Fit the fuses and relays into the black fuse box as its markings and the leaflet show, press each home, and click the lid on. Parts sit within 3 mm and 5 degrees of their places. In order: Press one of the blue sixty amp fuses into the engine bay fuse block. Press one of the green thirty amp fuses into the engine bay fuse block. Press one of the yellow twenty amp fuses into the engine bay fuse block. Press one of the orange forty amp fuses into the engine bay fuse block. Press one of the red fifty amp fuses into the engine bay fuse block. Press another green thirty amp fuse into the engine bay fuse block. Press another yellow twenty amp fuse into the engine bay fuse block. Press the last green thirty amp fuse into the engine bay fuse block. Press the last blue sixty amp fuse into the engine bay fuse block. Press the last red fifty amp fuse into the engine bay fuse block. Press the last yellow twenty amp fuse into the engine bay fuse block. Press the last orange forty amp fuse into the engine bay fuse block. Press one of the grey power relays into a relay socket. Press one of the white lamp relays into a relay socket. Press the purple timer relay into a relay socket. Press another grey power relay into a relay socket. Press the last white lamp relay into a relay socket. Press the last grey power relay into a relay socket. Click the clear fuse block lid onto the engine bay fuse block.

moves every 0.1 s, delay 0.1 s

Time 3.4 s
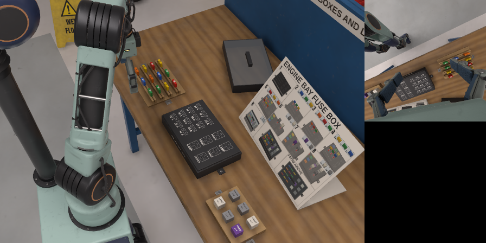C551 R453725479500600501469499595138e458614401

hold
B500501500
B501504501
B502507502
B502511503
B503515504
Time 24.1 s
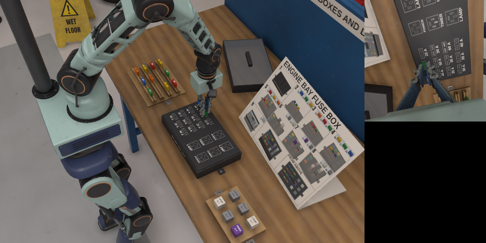C551 R518768481501600501411501454008e480627446

R500499500
hold
R500498500
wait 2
R500500500
hold
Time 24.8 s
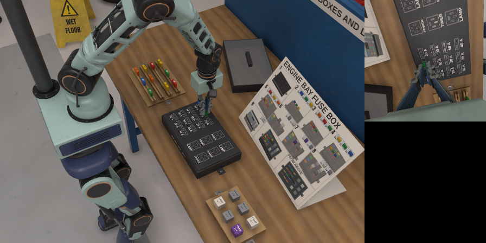C551 R518768481500600501411501454008e480627446

hold
hold
R500500500500500500514
hold
hold
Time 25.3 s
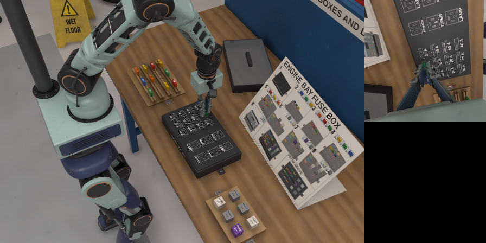C551 R518768481500600501411501454016e480627446

hold
R500497500
R500491500
R496485503
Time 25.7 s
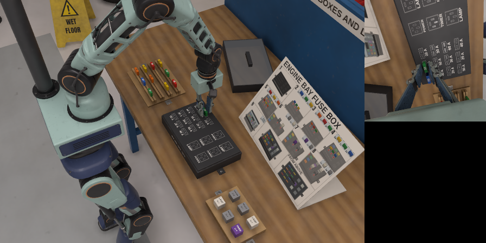C551 R518767481500600501411501454022e479626445

R488482511
R480483521
R471488532
R466493537
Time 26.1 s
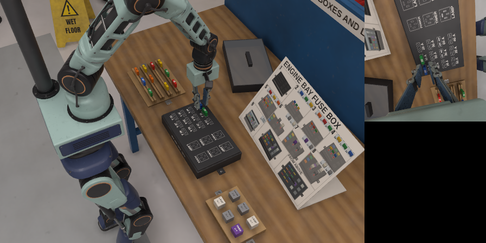C551 R512760487501600501411501454022e472620450

R463497541
R463500540
R463502539
R465504537
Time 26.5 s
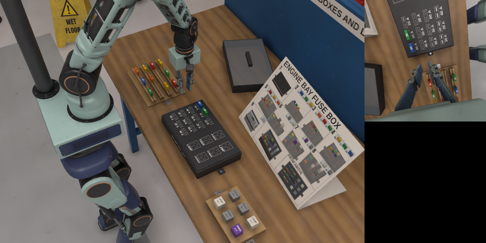C551 R495759505501600500411501454022e468618462

R469507532
R475509527
R482512520
R489513512
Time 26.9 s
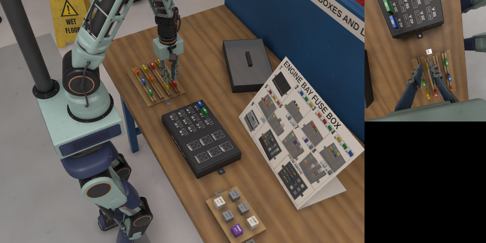C551 R483762518500600500411500454022e468620472

R495512506
R499508502
hold
R500501500
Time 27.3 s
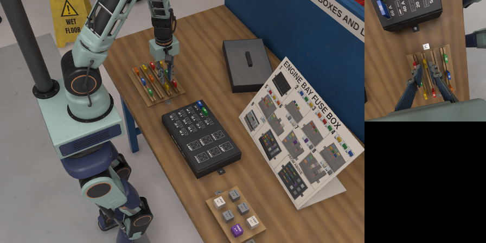C551 R481767521500600500411500454022e470622475

hold
hold
hold
R500506500
R500513499
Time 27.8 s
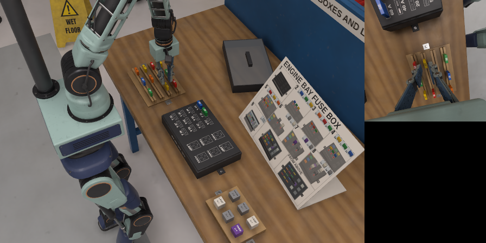C551 R481767521500600501411500454022e471622476

R500516500
R500515500
R500511500
R500507500
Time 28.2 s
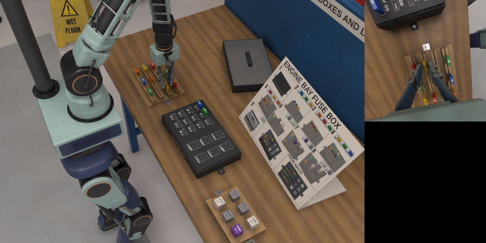C551 R481773520500600500411500454022e473626481

hold
hold
R500500500500500500478
hold
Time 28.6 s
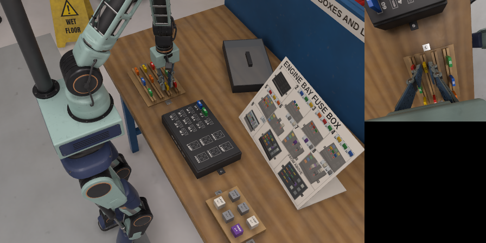C551 R481775521500600501411500454022e474626481

hold
hold
hold
hold
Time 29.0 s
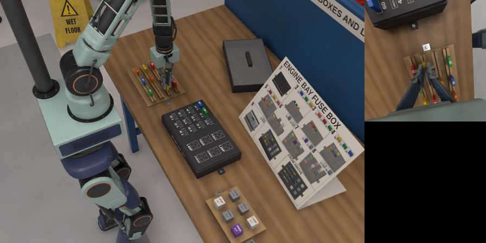C551 R481775521500600501411500454008e474626481

R500499500
R500494500
R500487499
R501478497
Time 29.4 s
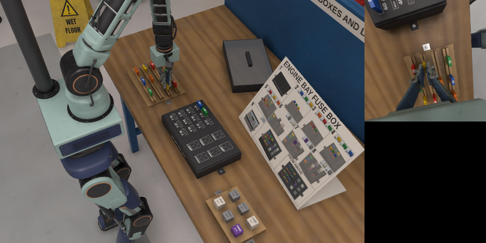C551 R481771520500600501411500454008e472624479

R504471494
R513469485
R521471476
R528477468e493491463
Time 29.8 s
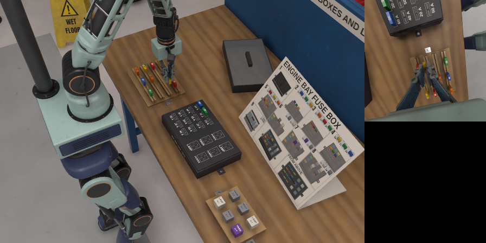C551 R486759514500600501411501454008e466617466

R532485464
R534492461
R534496460
R534499460
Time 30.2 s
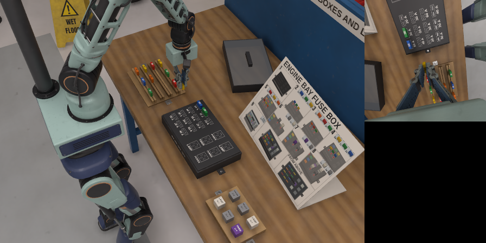C551 R500754498500600501411500454008e466616453

R534500461
R533503462
R531505463
R528507468
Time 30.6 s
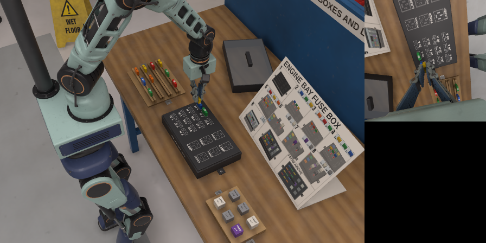C551 R515755481500600501411500454008e470619444

R523509473
R516513481
R510516488
R504513496
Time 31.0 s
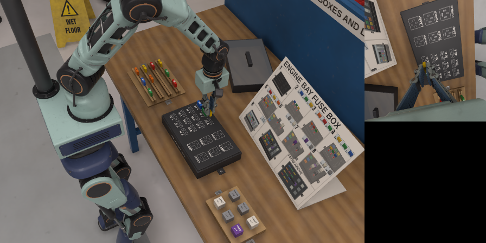C551 R522761472500600501411500454008e475624439

R501508499
R500504500
R500502500
hold
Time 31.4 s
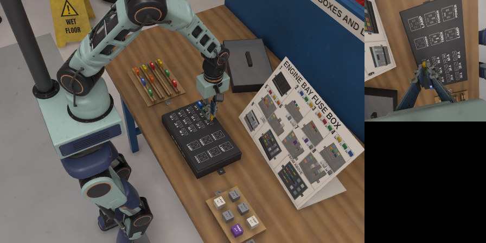C551 R523763472500600500411501454008e477625440

hold
hold
R501502500
R501504500500500499500
R501506500
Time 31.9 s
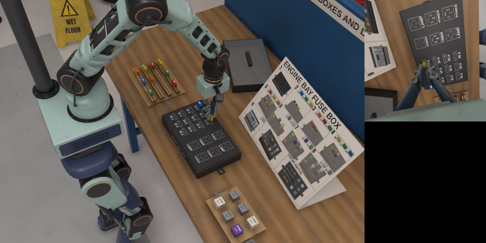C551 R523765472501600500411501454008e478625440

R500506500
R500507500
R500508500
R500510500
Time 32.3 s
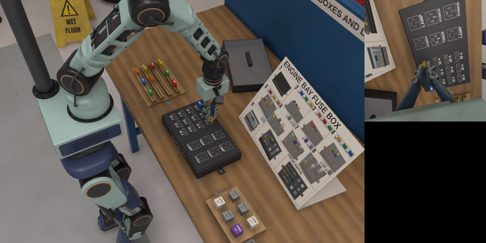C551 R523767472501600500411501454008e479627441

R500510500
R500511500
R500510500
R500506500
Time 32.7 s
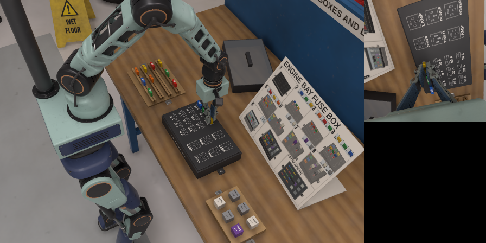C551 R523768472502600501411502454008e480627441

R500503500
R500501500
R500499500
hold
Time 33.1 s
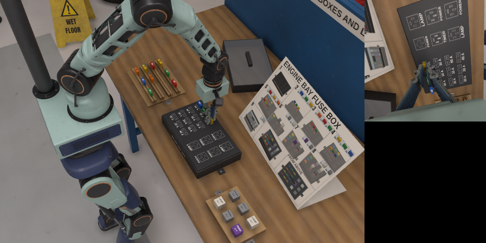C551 R523768472501600501411501454008e480627441

R500498500
hold
hold
R500500500
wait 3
R500500500500500500514
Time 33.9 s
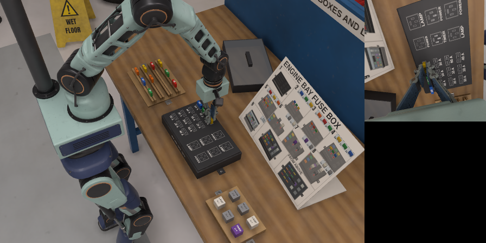C551 R523768472501600501411501454008e480627441

hold
hold
hold
R500498500
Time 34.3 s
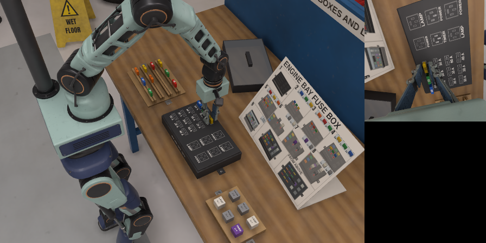C551 R523768472501600501411501454022e480627441

R500491500
R497485503
R490483509
R483484518
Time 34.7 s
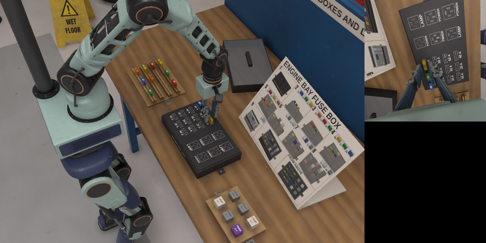C551 R520762475501600501411502454022e476624441

R474489527
R468493533
R465496536
R464498537
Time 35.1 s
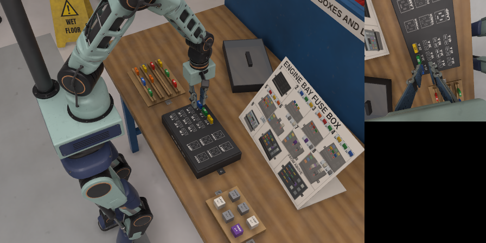C551 R506759489502600500411502454022e469619450

R464499537
R464500538501500501500
R464500538
R464500537
